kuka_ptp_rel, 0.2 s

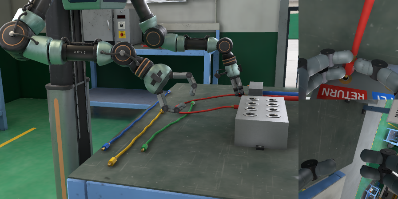R joints -28 31 118 14 -33 4, 471 -323 995, 82 8 -57, 53 27 80, 29, tips 0 -24 130, 12 23 131, -12 22 131. L joints 17 9 71 10 -70 -84, 577 312 869, 31 0 -95, -14 99 -4, 5, tips 0 16 132, 12 -2 132, -12 -11 131. Torso joints 880. Base. Camera 663 -1316 1256, -29 92 -24, 95 30 -2

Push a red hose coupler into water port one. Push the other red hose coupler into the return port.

R: PTP_REL {A1 0.07, A2 -0.02, A3 -0.08, A4 0.09, A5 -0.01, A6 -0.09}
R: GRIP(28.7)
L: PTP_REL {A1 1.35, A2 -0.24, A3 -1.97, A4 -0.23, A5 0.58, A6 -0.24}
L: GRIP(0.0)
